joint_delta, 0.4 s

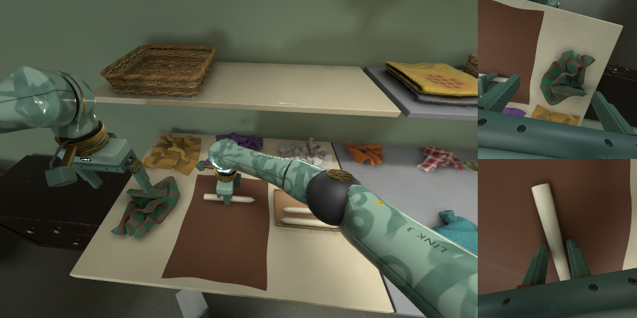R joints 72 -14 -93 41 99 -90 -6, 495 82 841, -1 0 -100, 100 1 -1, 30. L joints 106 71 -97 129 130 -110 93, 361 297 1065, 1 0 -100, 1 100 0, 110. Torso joints 369. Base. Head 6 46. Camera 136 8 1407, 69 7 -72, 10 -100 0

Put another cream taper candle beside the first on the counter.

R532527482562537484538500 L501500500500501499501500
